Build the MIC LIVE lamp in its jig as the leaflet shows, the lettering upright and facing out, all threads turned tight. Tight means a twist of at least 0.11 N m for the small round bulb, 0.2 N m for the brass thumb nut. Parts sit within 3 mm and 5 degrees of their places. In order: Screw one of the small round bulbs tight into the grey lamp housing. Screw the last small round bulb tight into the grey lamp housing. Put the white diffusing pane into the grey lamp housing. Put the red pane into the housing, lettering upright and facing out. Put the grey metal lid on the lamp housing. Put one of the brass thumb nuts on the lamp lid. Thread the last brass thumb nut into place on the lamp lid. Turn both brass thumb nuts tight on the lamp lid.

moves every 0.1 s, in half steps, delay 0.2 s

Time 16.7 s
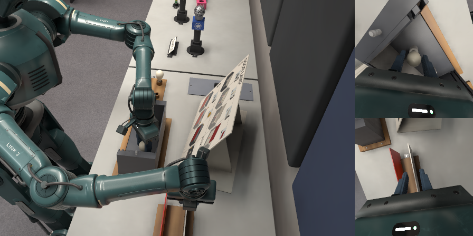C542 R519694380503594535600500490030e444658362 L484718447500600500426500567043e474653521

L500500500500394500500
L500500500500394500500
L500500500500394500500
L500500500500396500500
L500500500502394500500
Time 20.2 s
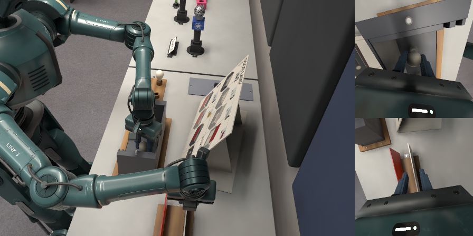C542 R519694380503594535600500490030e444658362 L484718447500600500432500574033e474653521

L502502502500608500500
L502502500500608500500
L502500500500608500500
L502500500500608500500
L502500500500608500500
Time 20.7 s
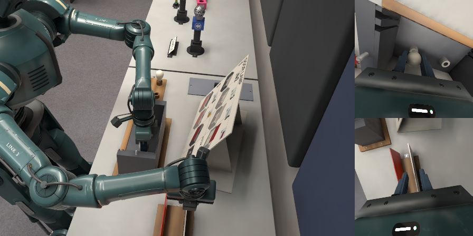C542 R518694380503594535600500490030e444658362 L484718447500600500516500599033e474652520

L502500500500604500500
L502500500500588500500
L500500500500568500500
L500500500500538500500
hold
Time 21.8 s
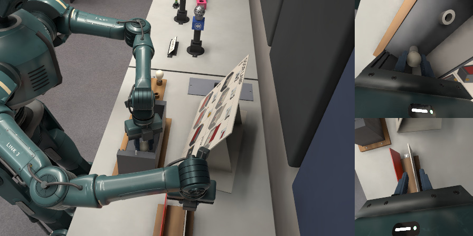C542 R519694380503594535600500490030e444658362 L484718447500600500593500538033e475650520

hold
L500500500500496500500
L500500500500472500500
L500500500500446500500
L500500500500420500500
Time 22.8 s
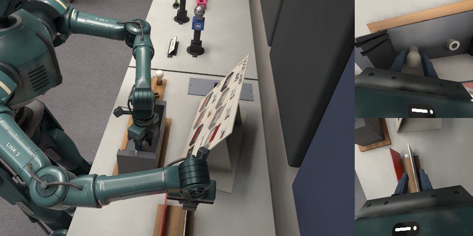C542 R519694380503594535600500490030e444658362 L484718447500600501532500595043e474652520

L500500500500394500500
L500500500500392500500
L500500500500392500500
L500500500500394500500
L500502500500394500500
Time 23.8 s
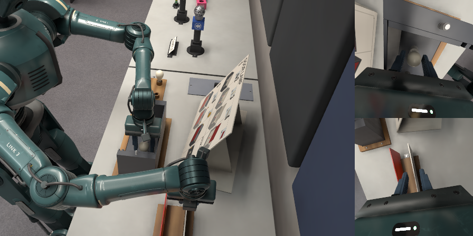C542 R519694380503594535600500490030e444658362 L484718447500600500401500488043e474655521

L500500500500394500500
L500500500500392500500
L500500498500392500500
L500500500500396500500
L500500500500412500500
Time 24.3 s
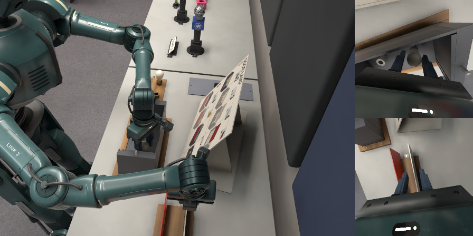C542 R519694380503594535600500490030e444658362 L484718447500600500467500406043e474658521

L500500500500432500500
L500500500500462500500
hold
L500500500500498500500
L500500500500500500487
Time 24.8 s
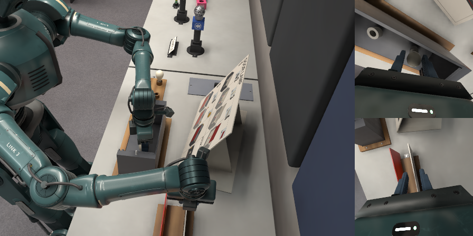C542 R519694380503594535600500490030e444658362 L484718447500600500517500401043e473659521

hold
hold
hold
L500500500500504500500
L500500500500526500496
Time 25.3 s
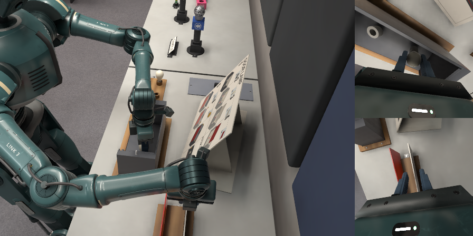C542 R519694380503594535600500490030e444658362 L484718447500600500517500401033e473659521

L500500500500554500500
L500500500500582500500
L500502500500600500500
L500502500500606500500
L500502500500608500500
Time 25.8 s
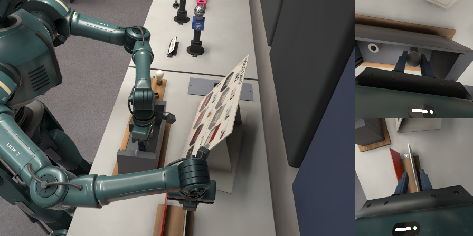C542 R518694380503594535600500490030e444658362 L484718447500600500453500412033e474657521

L500502502500608500500
L500502502500608500500
L500502502500608500500
L500500502500608500500
L500500502500608500500
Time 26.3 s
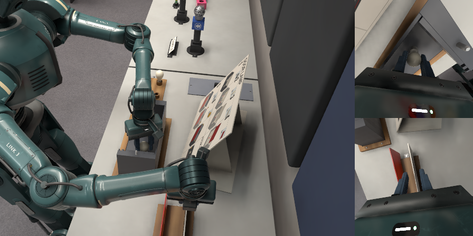C542 R518694380503594535600500490030e444658362 L484719447500600500400500493033e474655521

L500500502500608500500
L500500502500608500500
L500500502500608500500
L500500502500608500500
L502502502500608500500
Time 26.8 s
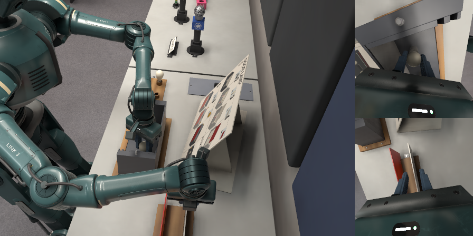C542 R519694380503594535600500490030e444658362 L484719447500600500441500580033e474653521

L502502500500608500500
L502502500500608500500
L502500500500608500500
L502500500500606500500
L502500500500606500500
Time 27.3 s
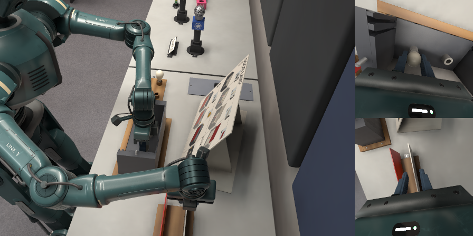C542 R518694380503594535600500490030e444658362 L484719447500600500536500593033e474652520

L502500500500606500500
L502500500498590500500
L502500500498568500500
L500500500500538500500
hold
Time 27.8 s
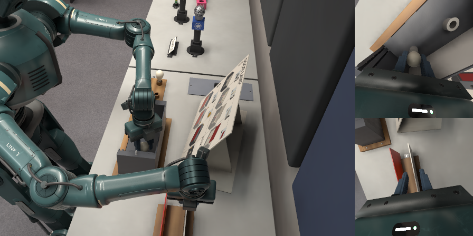C542 R518694380503594535600500490030e444658362 L484719447500600500590500543033e475651520

hold
L500500500500500500510
hold
hold
hold
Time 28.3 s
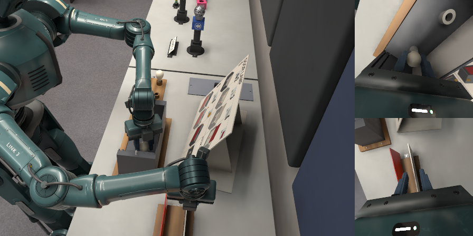C542 R519694380503594535600500490030e444658362 L484719447500600500593500537043e475651520

L500500500500496500500
L500500500500474500500
L500500500500446500500
L500500500500420500500
L500500500500404500500
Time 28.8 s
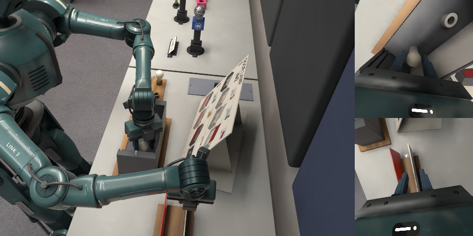C542 R519694380503594535600500490030e444658362 L484719447500600500583500555043e475651520

L500500500500394500500
L500500500500394500500
L500500500500394500500
L500500500500394500500
L500500500500392500500
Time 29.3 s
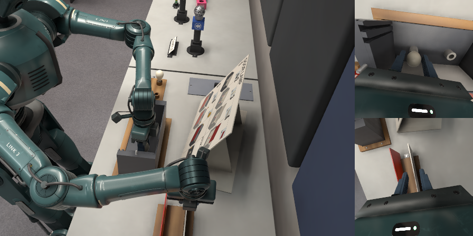C542 R519694380503594535600500490030e444658362 L484719447500600500493500600043e474652521

L500500500500394500500
L500500500500394500500
L500500500500394500500
L500500500500394500500
L500500500500392500500
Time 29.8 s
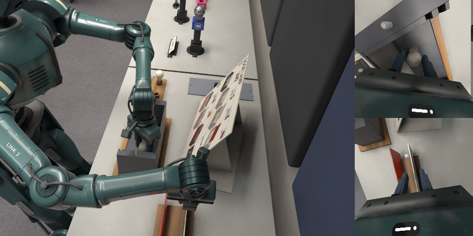C542 R519694380503594535600500490030e444658362 L484719447500600500413500549043e474654521

L500500500500392500500
L500500500500394500500
L500500500500394500500
L500502500500394500500
L500502500500394500500
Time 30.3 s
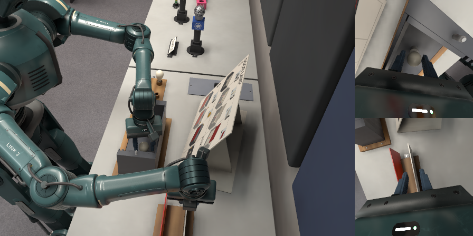C542 R519694380503594535600500490030e444658362 L484719447500600500411500454043e474656521

L500500500500392500500
L500498500500392500500
L500500500502394500500
L500500500502394500500
L500500498500396500500
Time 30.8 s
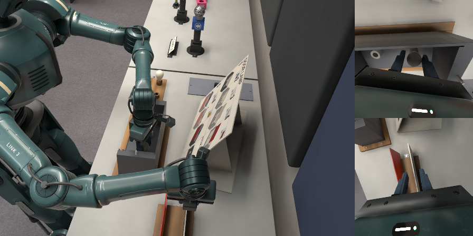C542 R519694380503594535600500490030e444658362 L484719447500600500491500400043e473658521

L500500500500412500500
L500502500500434500500
L500500500500464500500
L500500500500486500500
L500500500500498500500
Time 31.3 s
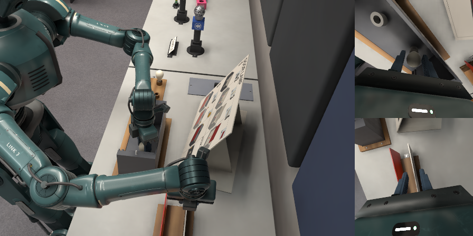C542 R519694380503594535600500490030e444658362 L484719447500600500549500413043e473661521

L500500500500500500487
hold
hold
hold
L500500500500506500500
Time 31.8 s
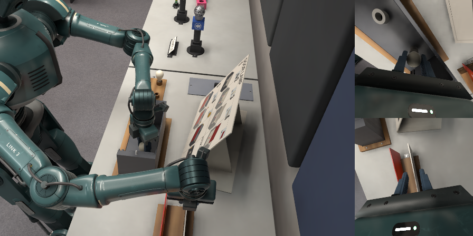C542 R519694380503594535600500490030e444658362 L484719447500600500550500414034e473661521

L500500500500528500495
L500500500500554500500
L500500500500580500500
L500500500500598500500
L500500500500606500500
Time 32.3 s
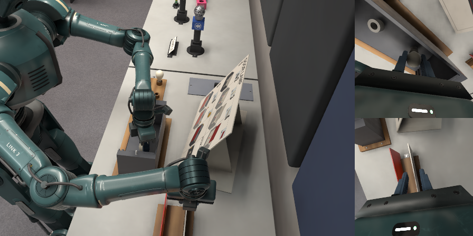C542 R519694380503594535600500490030e444658362 L484719447500600500515500401033e473659521

L500500500500608500500
L500500500500608500500
L500500500500608500500
L500500502500608500500
L500500502500610500500
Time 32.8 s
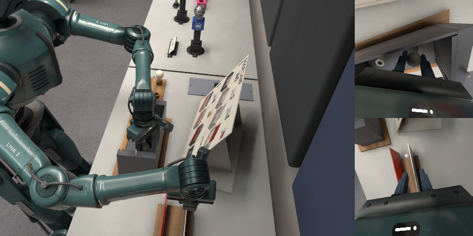C542 R519694380503594535600500490030e444658362 L484719447500600500419500441033e474657521

L500500502500608500500
L500500502500608500500
L500500502500608500500
L500500502500608500500
L500500502500608500500
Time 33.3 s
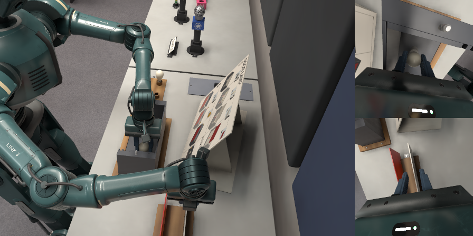C542 R518694380503594535600500490030e444658362 L484719447500600500404500527033e474654521

L500500502500608500500
L500500502500608500500
L502500502500608500500
L502500502500608500500
L502500502500608500500
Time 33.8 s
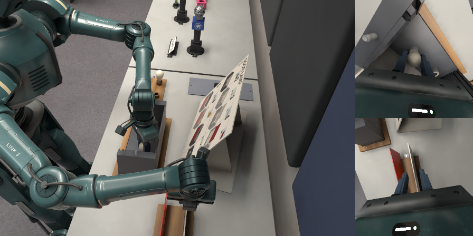C542 R518694380503594535600500490030e444658362 L484719447500600500482500598033e474653521

L502500500500608500500
L502500500500606500500
L502500500500590500500
L502500500500568500500
L502500500500538500500
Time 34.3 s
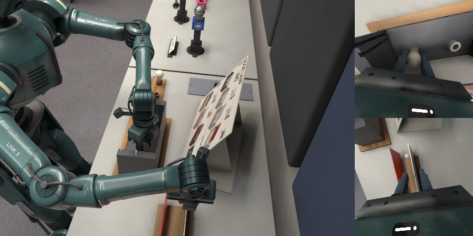C542 R518694380503594535600500490030e444658362 L484720447500600500566500575034e474652520

L500500502500516500500
hold
hold
L500500502500502500515
hold
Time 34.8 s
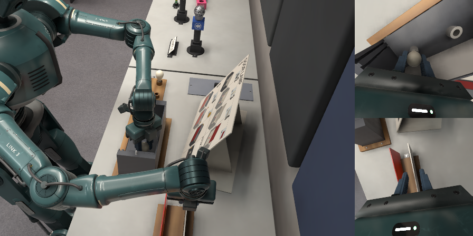C542 R519694380503594535600500490030e444658362 L484720447500600500574500567033e474651520

hold
hold
hold
hold
L500466500
L500432500500500498500
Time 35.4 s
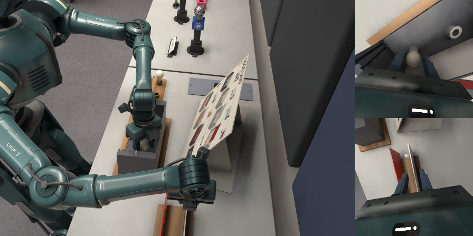C542 R519694380503594535600500490030e444658362 L484719447499600500575500567048e474651520

L500406502495500494500
L501398510491496491500
L505414532484478486500
L510440555480456482500
L514466571476432484500
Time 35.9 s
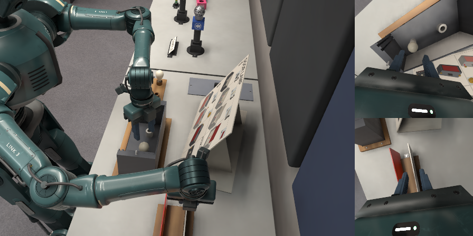C542 R518694380503594535600500490030e444658362 L485697450507600493570499571048e475640529

L514482575473416489500
L512494577475410497500
L509500580478408504500
L509500582481408508500
L509500582481408510500
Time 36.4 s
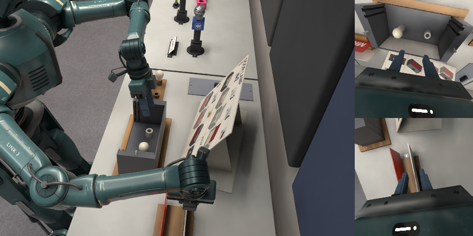C542 R519694380503594535600500490030e444658362 L488692470525596485503515599048e470639554

L509500582481408510500
L507502582481408510500e463502564
L507502584481408508500
L507500582481410506500
L509498582481408506500
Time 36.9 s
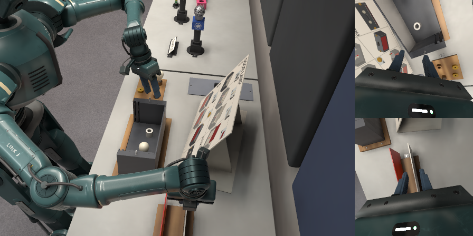C542 R519694380503594535600500490030e444659362 L490692493528595490427528562048e460641572

L507500582481408506500
L507502582480410504500
L507500584480410504500
L509500584480408504500
L507502582480408504500e452498537
